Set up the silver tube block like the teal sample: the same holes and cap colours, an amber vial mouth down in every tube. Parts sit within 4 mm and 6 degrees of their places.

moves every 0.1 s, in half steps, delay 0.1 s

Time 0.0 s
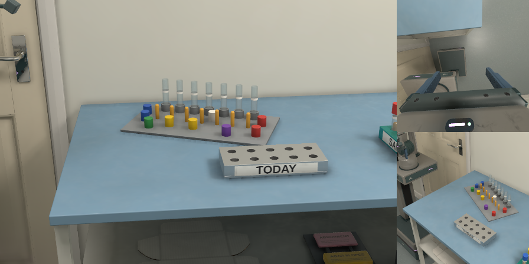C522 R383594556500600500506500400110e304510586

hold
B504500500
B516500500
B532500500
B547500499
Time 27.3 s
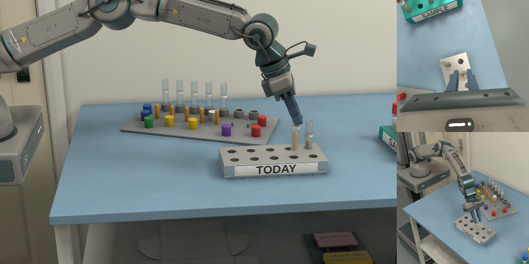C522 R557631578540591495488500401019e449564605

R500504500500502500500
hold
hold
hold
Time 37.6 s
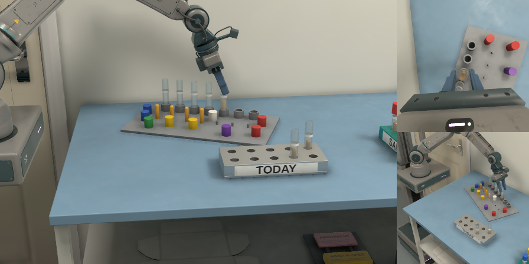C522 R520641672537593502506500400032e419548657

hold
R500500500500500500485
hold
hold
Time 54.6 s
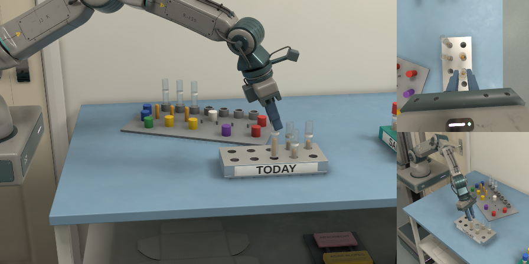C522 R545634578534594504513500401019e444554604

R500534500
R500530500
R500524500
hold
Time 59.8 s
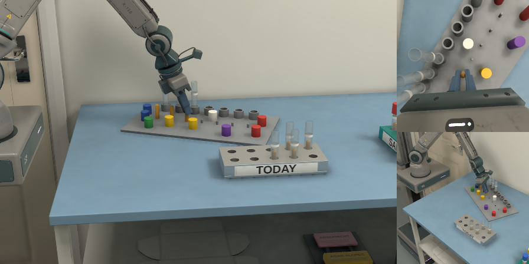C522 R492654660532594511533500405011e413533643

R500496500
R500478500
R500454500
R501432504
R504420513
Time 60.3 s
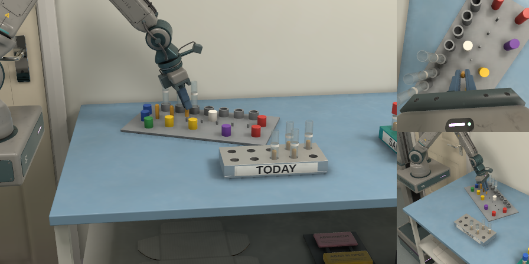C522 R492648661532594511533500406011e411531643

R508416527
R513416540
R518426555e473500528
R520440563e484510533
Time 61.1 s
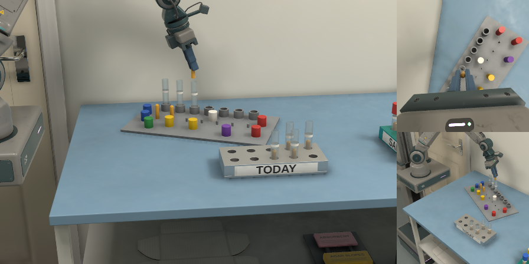C522 R498625678532594511533499406011e402530650

hold
R500504500
R500502500
hold
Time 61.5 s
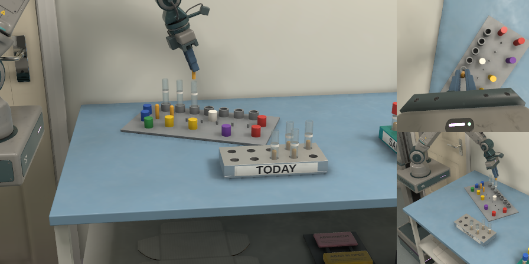C522 R498626679532594511533500406011e402531651

hold
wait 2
R500502500
R502506501
R502514501
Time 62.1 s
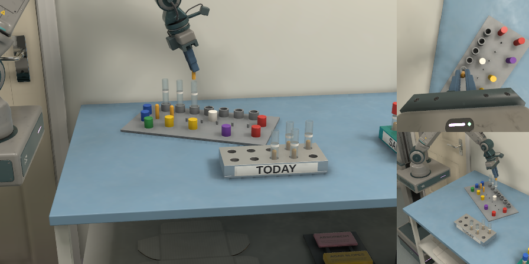C522 R498626679532594511533500406011e402531651

R500520500
R499526498
R499528498
R500524500
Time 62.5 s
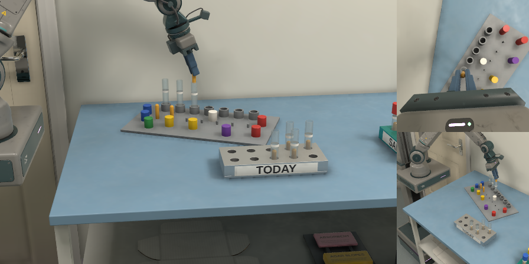C522 R498630679532594511533500406011e404532651

R500518500
R500508500
hold
hold
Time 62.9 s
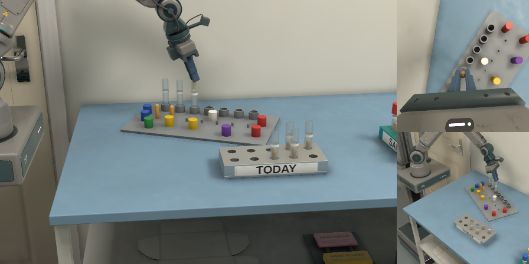C522 R498634679532594511533500406011e405533652

hold
hold
R500500500500500500521
hold
hold
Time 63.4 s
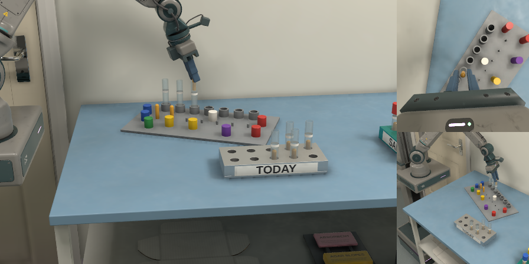C522 R498634679532594511533500406032e405533652

hold
R500508500500496500500
R501524502502486499500
R501534502502478499500
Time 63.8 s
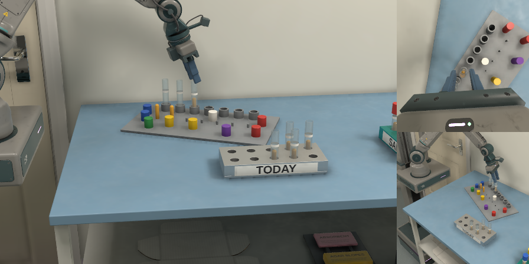C522 R498635679532594511535500406032e405533652

R502534499500476500500
R500524500500480500500
hold
hold
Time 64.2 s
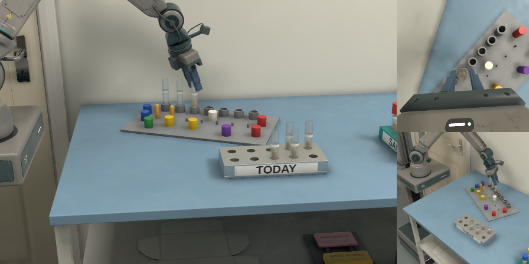C522 R498641679530594516548500412032e410535649

hold
hold
hold
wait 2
R500500500500500500485
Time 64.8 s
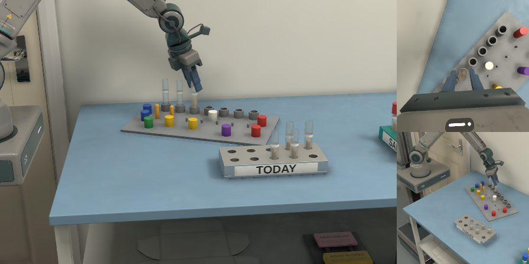C522 R498641679530594517548500412032e411534648

hold
hold
hold
R500486500500500500497
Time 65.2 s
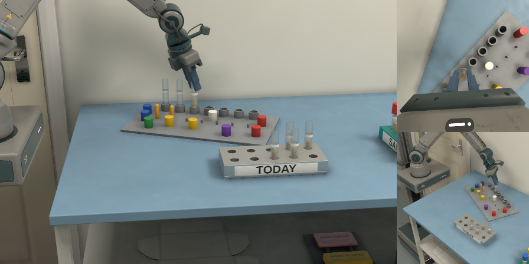C522 R498641679530594517548500412019e411534648

R499454498
R505436482
R519446449500504500500
R533472418500508500500
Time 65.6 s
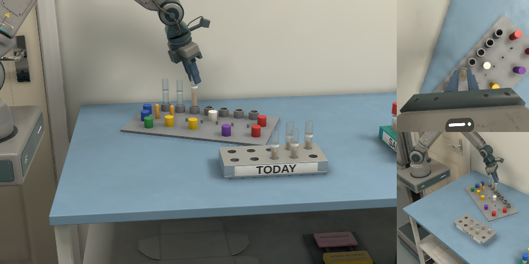C522 R498634678530594517548500412019e408532646

R541486401500510500500
R542488397500510500500e521496465
R541490395500510500500
R541492395500512500500
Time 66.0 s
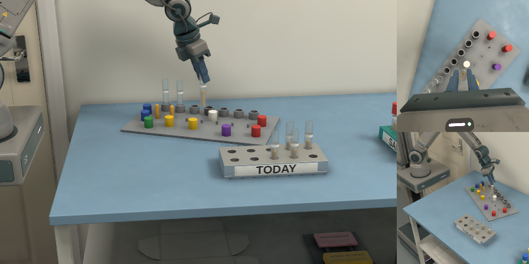C522 R506629660531594515543500410019e411529639

R543494395500512500500
R541494395500512500500
R541496395498512501500
R541496395498514501500
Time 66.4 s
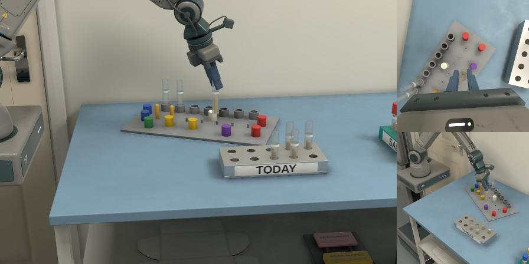C522 R514628639532594512535500406019e417530631

R541496395499512498500
R541498395499512498500
R541500395500512500500e536522465
R542502397500512500500e540528466
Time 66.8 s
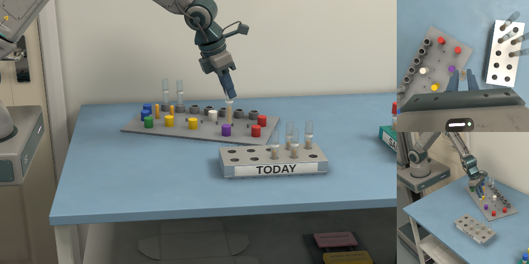C522 R521627617533594509527500404019e423532623

R542506397500510500500
R538508404499510498500
R532514421500508500500
R523516448
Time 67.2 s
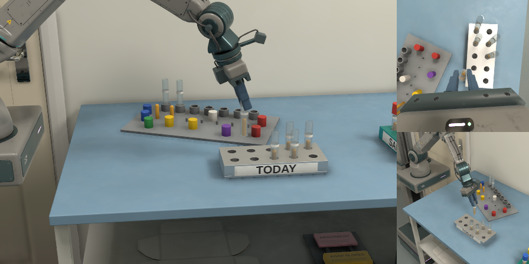C522 R529629597533594507520500402019e431538615

R511516474500502500500
R502510493
R498506501
hold
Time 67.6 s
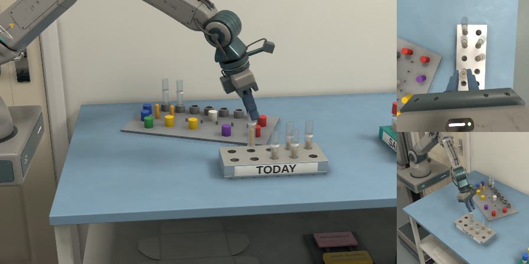C522 R532632590533594506518500402019e434542612

R500502500
hold
hold
hold
R499502498
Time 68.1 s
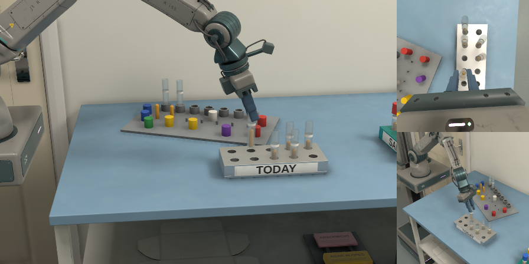C522 R532632590533594506518500402019e434542612

R499506498
R499516498
R500524500
R500530500
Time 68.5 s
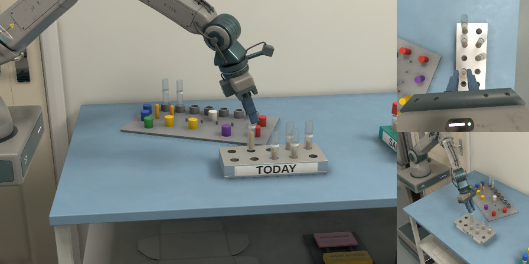C522 R532634590533594506518500402019e435542611

R500532500
R500530500
R500522500
R500512500
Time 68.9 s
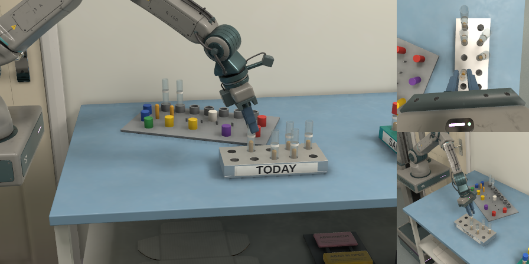C522 R532640590533594506518500402019e437544611

hold
R500500500
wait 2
R500500500500500500513
hold
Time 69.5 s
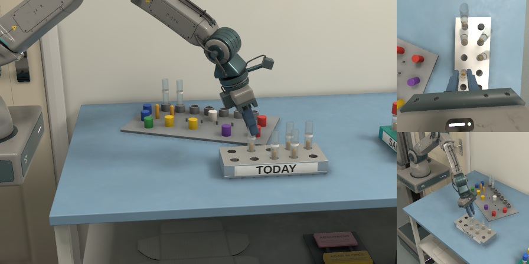C522 R532641590533594506518500402019e437545611

hold
hold
R500488500
R499466498
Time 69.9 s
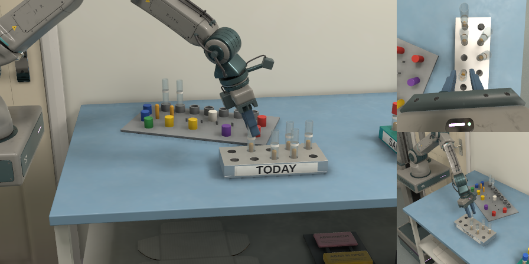C522 R532641590533594506518500402032e437545611

R487452514
R468456542500496500500
R450472574500494500500e453454540
R440488589500494500500e449456547
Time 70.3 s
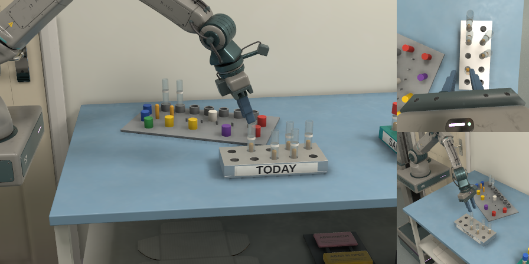C522 R528633595533594506519500402032e433540613

R435500593500494500500e448460546
R434506591500492500500e451466539
R434510591500492500500
R435512593501492502500
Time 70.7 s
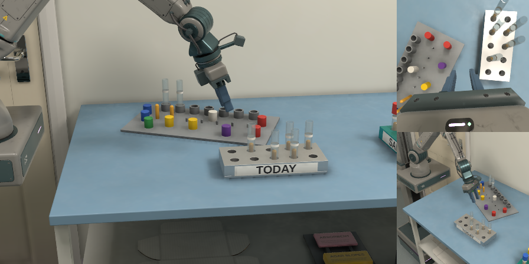C522 R516633613534594508524500403032e422532621

R435514593501492502500
R436516591500490500500
R434518591500490500500
R435518593501492502500
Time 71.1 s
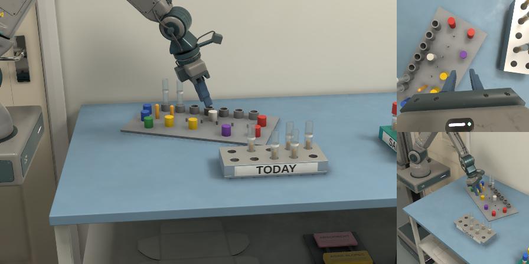C522 R503636632533594510530500404032e414527628

R436520592501492502500
R438524590500492500500
R439526586500494500500
R440528583500494500500e471502545
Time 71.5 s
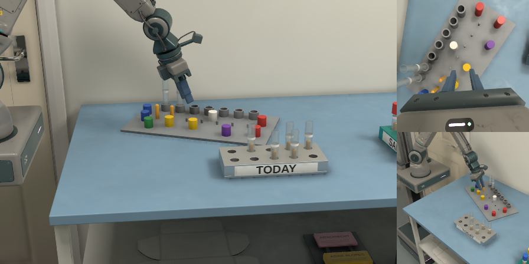C522 R491640651532594512535500406032e407525634

R449528570
R463528552500496500500
R478524531
R490516515501498502500
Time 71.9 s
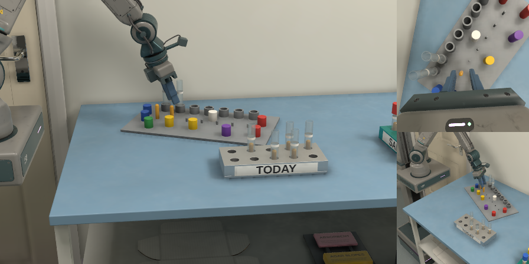C522 R482646664532594513537500407032e402526642

hold
R502502499
R501500498
hold
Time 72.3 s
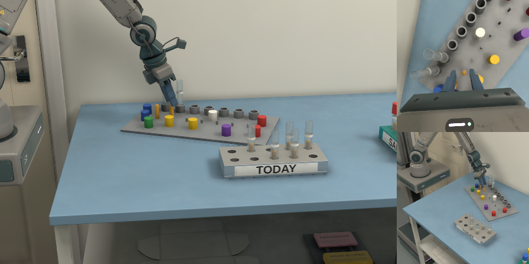C522 R481647665531594513538500407032e403527643

hold
R501508498
R503518497
R501530498
R500532500
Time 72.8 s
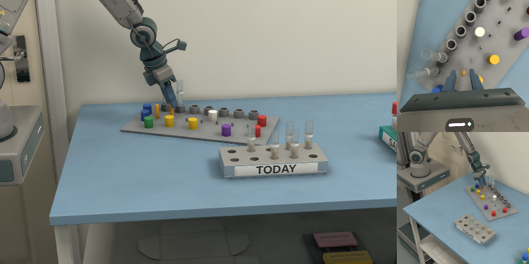C522 R481649664531594513538500407032e404527643

R499522498
hold
hold
hold
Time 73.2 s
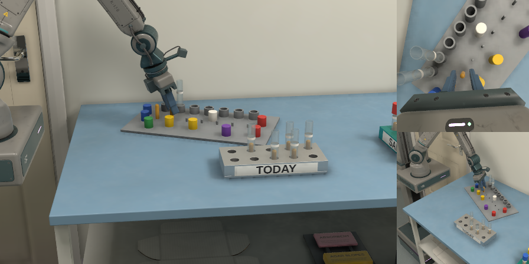C522 R481653664531594513538500407032e407529643

hold
R500500500500500500477
hold
hold
hold
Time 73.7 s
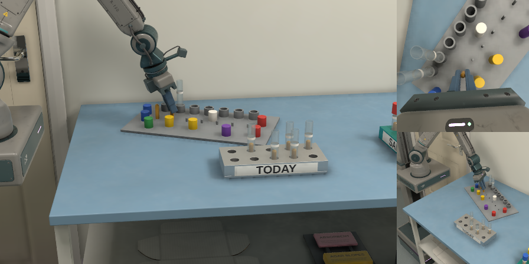C522 R481653664531594513538500407011e407529643

R500488500
R500468500
R501442502
R502424508
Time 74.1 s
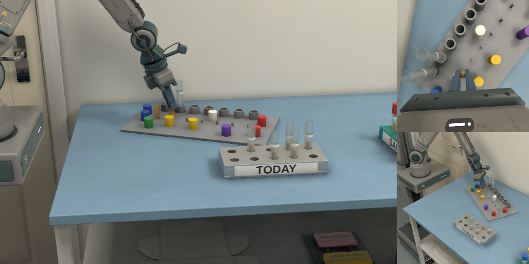C522 R481649664531594513538500407011e406528643

R505416519
R512414534
R515422548
R521430559
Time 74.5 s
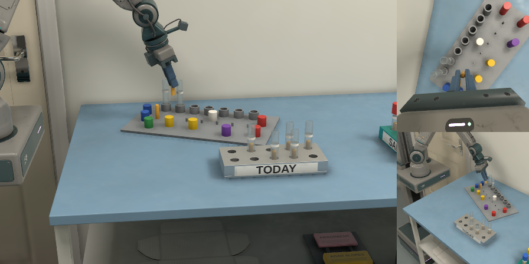C522 R483632669532594513538500407011e397523643

R519452561
R518478557e499520535
R513500540
R508508521
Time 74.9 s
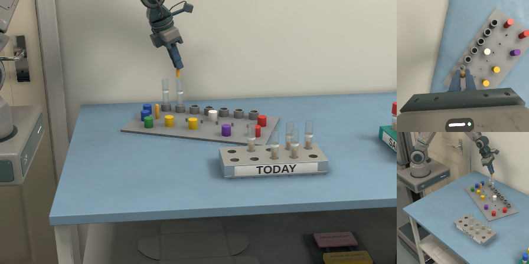C522 R487624681531594513538500407011e394525648

R503508503
hold
R499504498
hold
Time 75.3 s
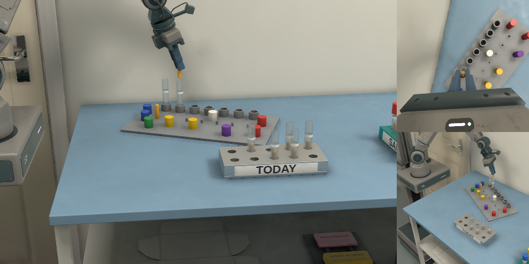C522 R487626682532594513538500407011e395527650

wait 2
R499502502
R499506502
R499516502
R500522500
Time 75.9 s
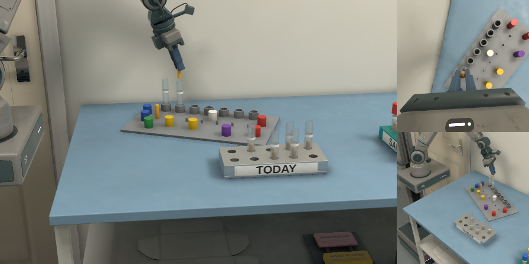C522 R487626683532594513538500407011e395527650

R500528500
R500528500
R500524500
R500518500
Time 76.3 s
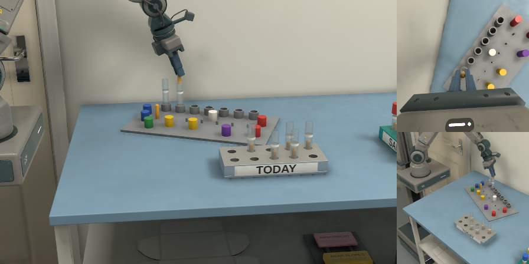C522 R487632683532594513538500408011e397528651

hold
hold
R500500500
hold
hold
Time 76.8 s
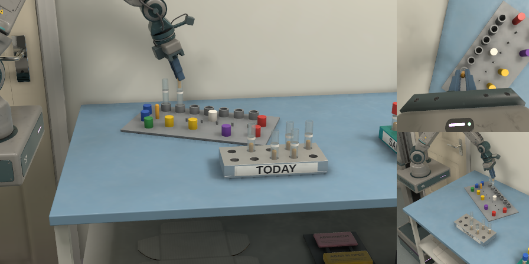C522 R487634683532594513538500407011e398529652

R500500500500500500521
hold
hold
hold
